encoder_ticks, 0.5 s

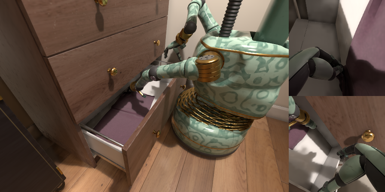R joints 139 19 76 137 103 89 -67, 279 -94 393, -11 -25 -96, 98 -18 -6, 81, tips 13 -10 103, 18 89 104, 3 90 105. L joints 72 -9 20 38 -40 21 -41, 551 3 126, 62 10 -77, -38 90 -19, 0, tips 18 -45 100, 19 -52 107, 5 -36 101. Torso joints 55. Camera 58 673 705, 38 -70 -61, -88 -47 0
3632,2260,2912,3601,3217,3061,1290,81,13,-10,103,18,89,104,3,90,105,2872,1950,2277,2475,1596,2284,1578,0,18,-45,100,19,-52,107,5,-36,101,55

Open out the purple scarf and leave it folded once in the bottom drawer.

3632,2260,2912,3601,3217,3061,1290,81,13,-10,103,18,89,104,3,90,105,2872,1950,2277,2475,1596,2283,1578,28,12,-17,105,17,-58,105,3,-61,105,55
